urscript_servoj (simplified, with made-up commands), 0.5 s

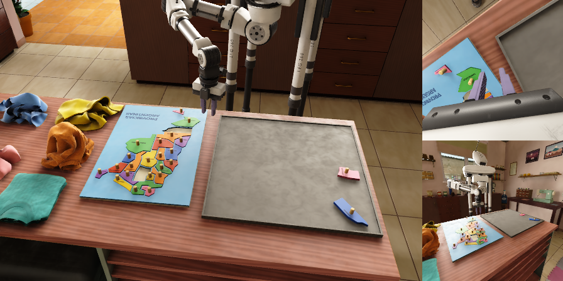R joints 88 101 -96 143 -89 78 -126, 522 -90 849, 1 -1 -100, 0 100 -1, 28. Torso joints 603. Base. Camera 1534 376 1631, -70 -32 -64, -41 91 1
servoj([1.5435, 1.7631, -1.6759, 2.4999, -1.5470, 1.3548, -2.2002])
rq_move(189)
set_torso([0.603])
set_base([0.000, 0.000, 0.0000])

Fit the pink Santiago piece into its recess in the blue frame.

servoj([1.0200, 1.7458, -1.6743, 2.4604, -1.5414, 1.3664, -1.8176])
set_base([0.000, 0.000, -0.0001])
